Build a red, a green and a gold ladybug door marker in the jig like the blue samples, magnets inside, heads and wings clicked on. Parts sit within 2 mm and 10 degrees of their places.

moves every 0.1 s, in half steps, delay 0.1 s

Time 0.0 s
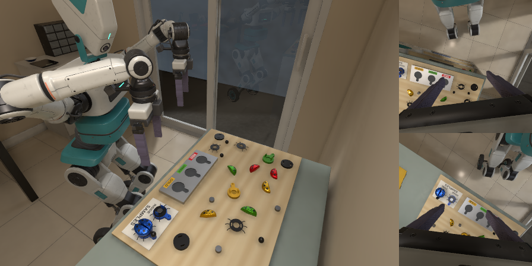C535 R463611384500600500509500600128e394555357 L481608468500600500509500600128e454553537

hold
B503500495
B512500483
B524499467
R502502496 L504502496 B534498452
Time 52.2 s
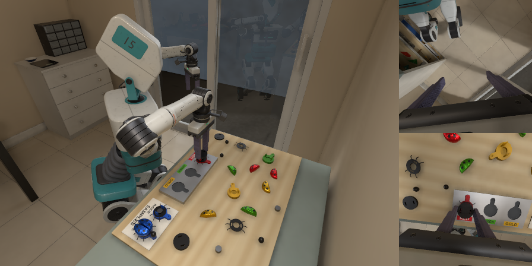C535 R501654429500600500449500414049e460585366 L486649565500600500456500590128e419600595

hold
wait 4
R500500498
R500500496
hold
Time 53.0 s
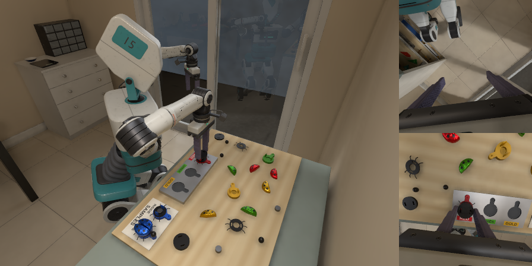C535 R501654428500600500449500414049e460585366 L486649565500600500456500590128e419600595

R500500498
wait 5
R500502500
R500504500
R500508500
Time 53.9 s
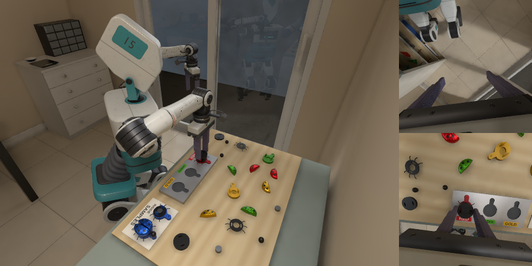C535 R501655428500600500449500414049e460586366 L486649565500600500456500590128e419600595

R500512500
R500516500
R500516500
R500512500
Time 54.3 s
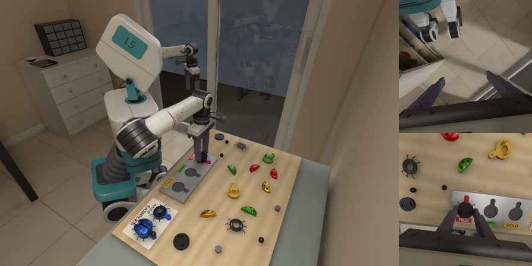C535 R501657428500600500449500414049e460586365 L486649565500600500456500590128e419600595

R500510500
hold
hold
R500502500500502500511
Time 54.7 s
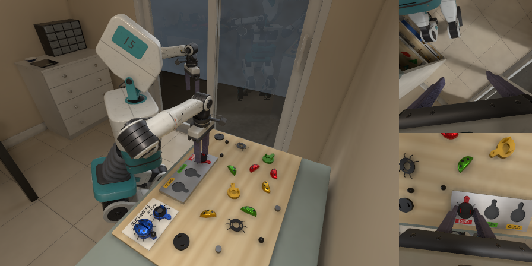C535 R501659428500600500449500414049e461586365 L486649565500600500456500590128e419600595

hold
R500502500500500500500
hold
R500496500
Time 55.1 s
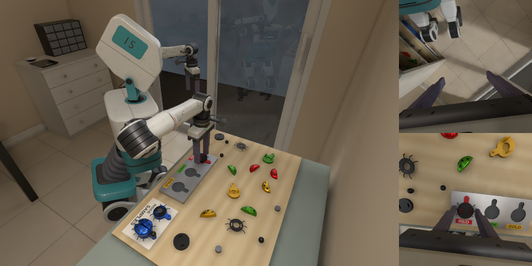C535 R501659428500600500448500414060e461586365 L486649565500600500456500590128e419600595

R500474500
R504454500500496500500
R520450498500474500500
R539458493500448500516
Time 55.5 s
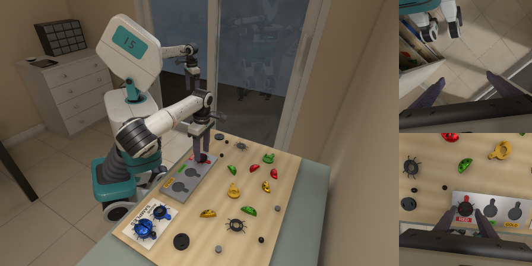C535 R502652428500600500452500413060e461586366 L486649565500600500456500590128e419600595

R551472490500432500500
R557484490500426500500
R555492490500424500500
R553496492500424498500
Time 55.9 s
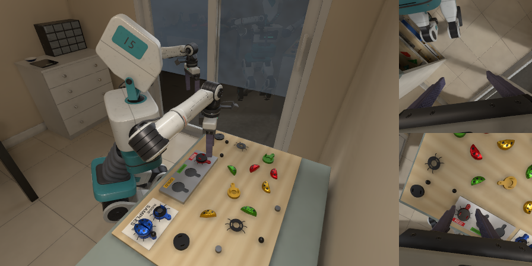C535 R513647426499600500501500400076e471590365 L486649565500600500456500590128e419600595

R549498492500422498500
R547500491500422498500
R547500491500422498500
R547500493498422500500
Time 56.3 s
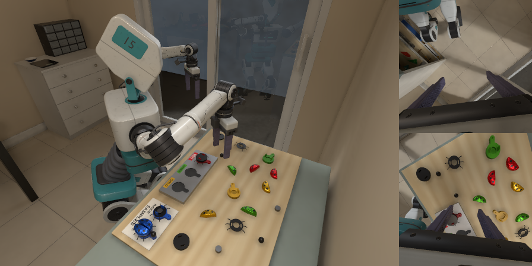C535 R524646424500600501556501417076e479595366 L486649565500600500456500590128e419600595

R545500493498422500500
R545500493500422498500
R545500491502424498500
R547502491500424500500
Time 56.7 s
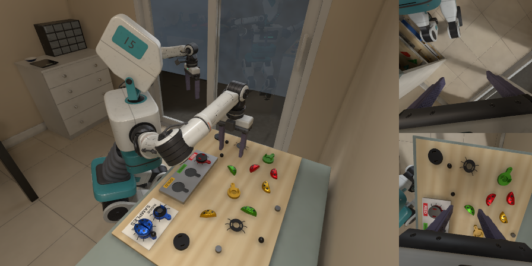C535 R534646423500600500593500462076e485596369 L486649565500600500456500590128e419600595

R547504491500422500500
R549504492500422498500
R553506492500422498500
R555510492500424498500
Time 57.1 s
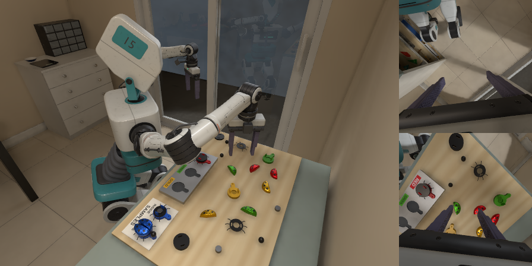C535 R544647420500600500598500519076e491597372 L486649565500600500456500590128e419600595

R551516492500432500500
R543522493498444500500
R531524494498458498500
R518524497500472498500
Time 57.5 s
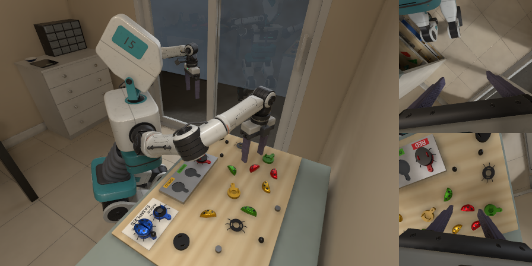C535 R555651419499600500579501562076e495598376 L486649565500600500456500590128e419600595

R508520499502484498500
R502514500
R500506500
hold
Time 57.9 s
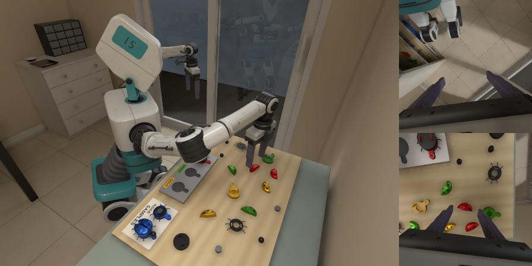C535 R556655419500600501572500570076e496600375 L486649565500600500456500590128e419600595

hold
R498520500e506514494
R498540498
R500546498500498500500
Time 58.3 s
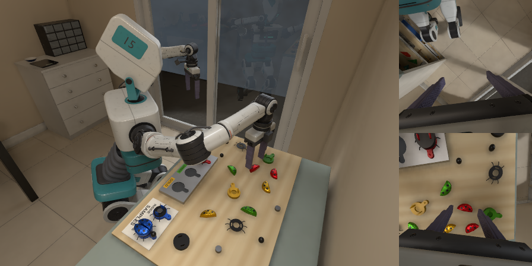C535 R556659418500600500572500569076e496602374 L486649565500600500456500590128e419600595

R500536500500498500460
R498522500500500500460
R500510500500500500460
hold
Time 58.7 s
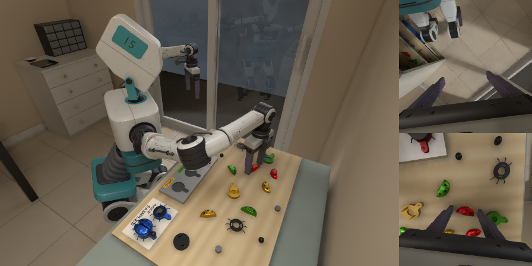C535 R556665418500600500571500570065e497604373 L486649565500600500456500590128e419600595

R500500500500500500460
R500500500500500500490
R500500500500500500490
R500500500500500500490
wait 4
R500476500
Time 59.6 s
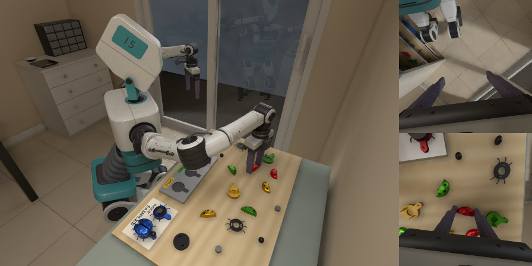C535 R556665418500600500571500570055e497604373 L486649565500600500456500590128e419600595

R496452500500504500500
R479434506498520500500
R461430511498536500500
R437444515500548500500
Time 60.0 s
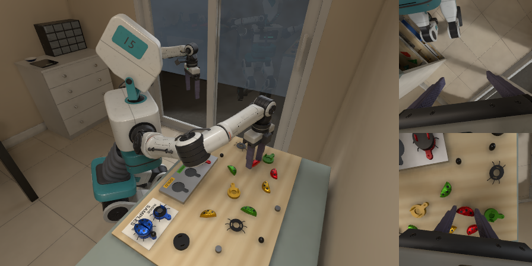C535 R553654419501600500578500562055e494599374 L486649565500600500456500590128e419600595

R416464518502558502500
R410482519502564502500e470502474
R410492521500566502500e472504476
R410498521500566502500e472502478
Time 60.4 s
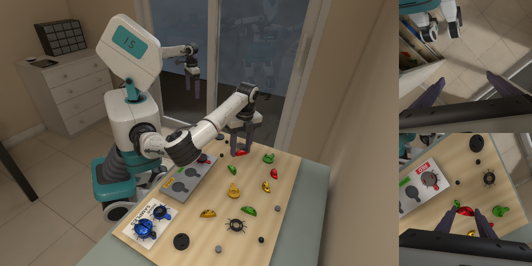C535 R536647423501600500597499523055e487598368 L486649565500600500456500590128e419600595

R410500521502566502500
R408502523502566502500
R406504523502562502500
R410508521500550502500
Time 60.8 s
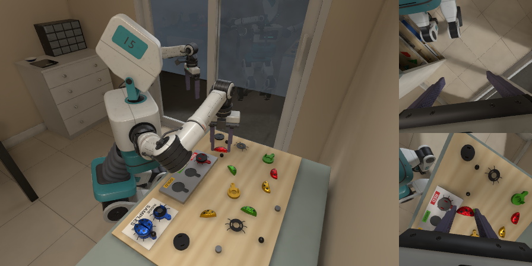C535 R516646428501600500597499474055e480598364 L486649565500600500456500590128e419600595

R424514518500538502500
R453522513502522502500
R480528504502510504500
R496522502
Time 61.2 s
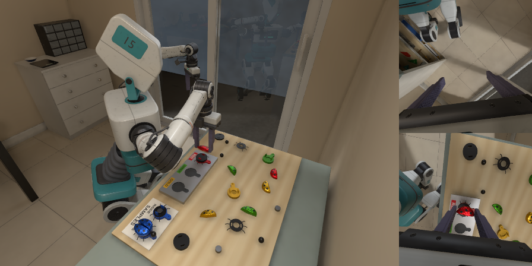C535 R503650431501600500588499452055e477598362 L486649565500600500456500590128e419600595

R500512502
R500506500
R500504500
hold
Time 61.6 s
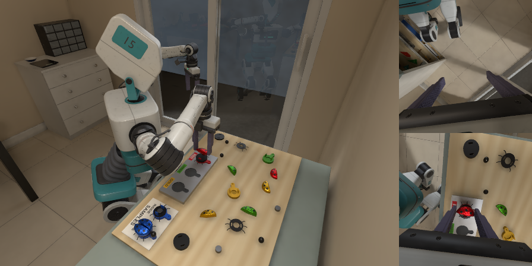C535 R502653431500600500587500451055e477599362 L486649565500600500456500590128e419600595

hold
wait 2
R500504500
R500508500
R500512500
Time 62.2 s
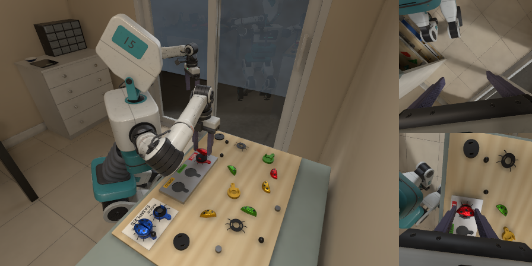C535 R502653431500600500587500451055e477599362 L486649565500600500456500590128e419600595

R500514500
R500514500
R500512500
R500510500
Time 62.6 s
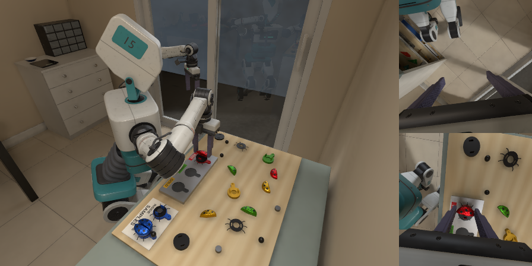C535 R502656431500600500587500451055e478600361 L486649565500600500456500590128e419600595

hold
hold
R500504500500498500510
R500504500500498500507
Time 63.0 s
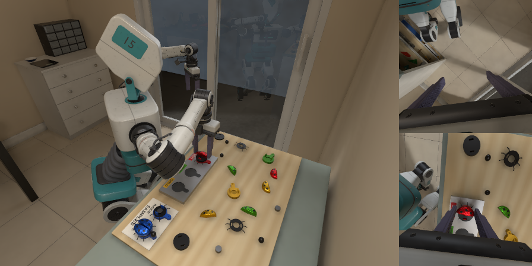C535 R502657431500600500587500451055e478601361 L486649565500600500456500590128e419600595

R500504500500500500500
hold
hold
hold
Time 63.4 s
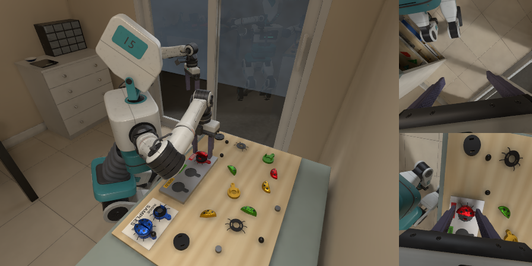C535 R502657431500600500587500451062e478601361 L486649565500600500456500590128e419600595

R500490500
R500474500
R502470502
R506480504
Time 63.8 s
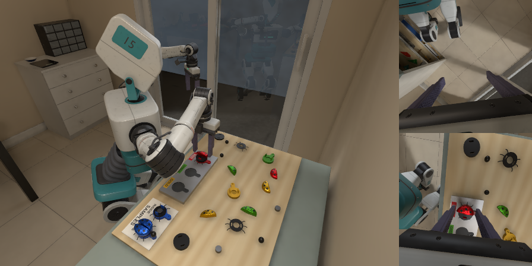C535 R502653432500600500587500451062e477599362 L486649565500600500456500590128e419600595

R507492509500502500460
R509498511500504500460
R509502509500502500460
R506504504500500500460
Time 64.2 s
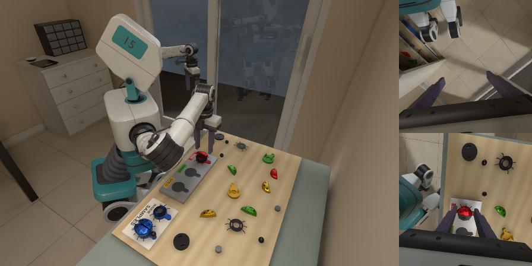C535 R504652433500600500587500450030e477596364 L486649565500600500456500590128e419600595

R500504502500500500470
R500504500
R500506500
R500510500
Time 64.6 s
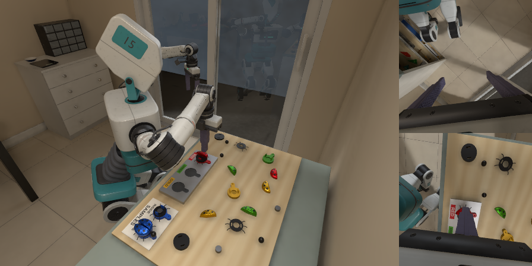C535 R505653434500600500587500450000e478596364 L486649565500600500456500590128e419600595

R500508500
R500504500
hold
hold
R500510500
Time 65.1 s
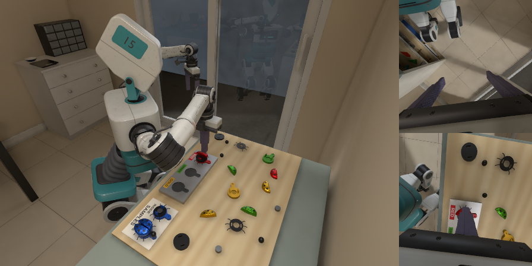C535 R504654434500600500587500450000e478596364 L486649565500600500456500590128e419600595

R500516500
R500522498
R500526498
hold
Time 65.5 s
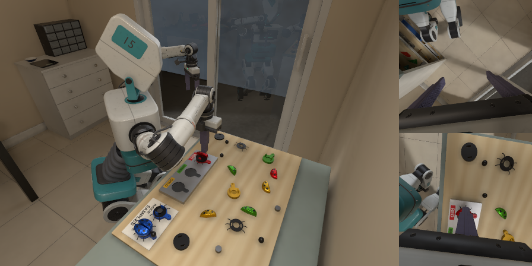C535 R504655434500600500587499450000e478596364 L485649565500600500456500590128e419600595

hold
R500514500
R500504500
R500502500
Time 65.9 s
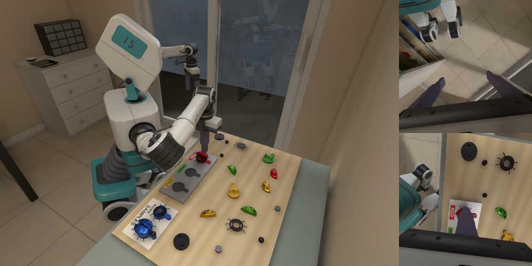C535 R504655434500600499587500450000e478596364 L485649565500600500456500590128e419600595

hold
hold
hold
R504480498502502500540e500500500
